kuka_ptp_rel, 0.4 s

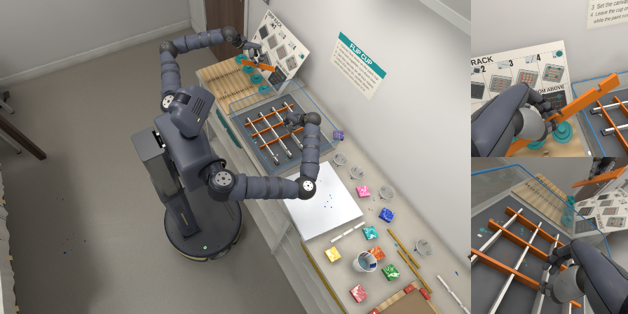R joints 80 32 -74 86 103 -68 -35, 552 -39 89, -2 4 -100, 9 100 4, 18, tips 15 30 124, 24 63 125, 6 63 126, -10 41 63, -22 40 57. L joints 114 72 -100 99 98 -54 42, 580 322 220, 8 -47 -88, -99 -10 -4, 2, tips 15 -39 124, 23 -56 125, 6 -55 125, -10 -43 56, -22 -42 51. Torso joints 630. Base. Camera -105 -642 1274, 24 43 -87, 87 -50 0

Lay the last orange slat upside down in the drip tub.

R: PTP_REL {A1 -1.29, A2 3.05, A3 4.63, A4 -2.15, A5 7.05, A6 1.67, A7 13.64}
R: GRIP(17.8)
R: SET_ring({ring_x 0.0, ring_y 0.0, ring_z 1.2})
R: SET_little({little_x 0.8, little_y 0.2, little_z 1.2})
L: PTP_REL {A1 -1.75, A2 -8.22, A3 4.79, A4 -1.72, A5 8.09, A6 1.54, A7 15.94}
L: GRIP(0.0)
